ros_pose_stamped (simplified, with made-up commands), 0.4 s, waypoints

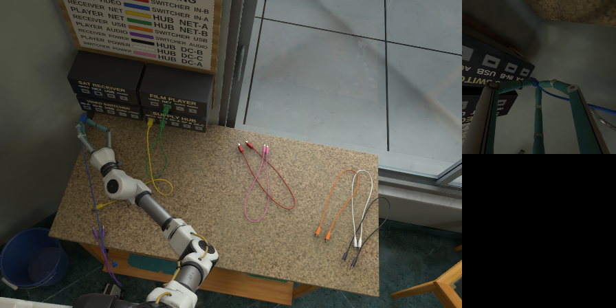R 672 207 178, 76 65 -6, -65 76 -2, 12, tips 0 -22 199, 7 2 200, -7 3 200. Base. Camera 17 -293 1419, 45 -3 -89, 11 -99 8
pose: {position: {x: 0.6719, y: 0.2072, z: 0.1783}, orientation: {x: -0.260, y: 0.679, z: 0.230, w: 0.647}}
gripper: {position: 0.0119}
thumb: {thumb_x: 0.0000, thumb_y: -0.0220, thumb_z: 0.1994}
index: {index_x: 0.0069, index_y: 0.0024, index_z: 0.2000}
middle: {middle_x: -0.0072, middle_y: 0.0027, middle_z: 0.1997}
base: {forward: 0.0000, left: 0.0000, turn_left: 0.000}

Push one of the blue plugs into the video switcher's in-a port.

pose: {position: {x: 0.6895, y: 0.2059, z: 0.1778}, orientation: {x: -0.232, y: 0.691, z: 0.222, w: 0.648}}
gripper: {position: 0.0107}
index: {index_x: -0.0060, index_y: 0.0013, index_z: 0.1959}
middle: {middle_x: 0.0071, middle_y: 0.0003, middle_z: 0.1948}
base: {forward: 0.0002, left: 0.0000, turn_left: 0.000}
